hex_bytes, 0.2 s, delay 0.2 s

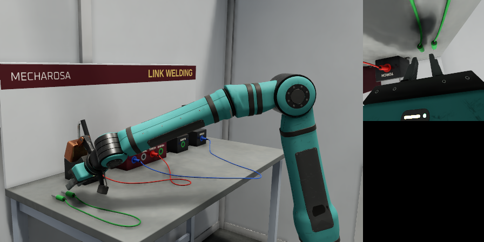R -342 400 1052, -63 64 43, -56 1 -83, 30. Base. Camera 452, 0 17 99, 100 -2 0

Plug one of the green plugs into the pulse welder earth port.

7FF7FE7F6800800800BB2800800800
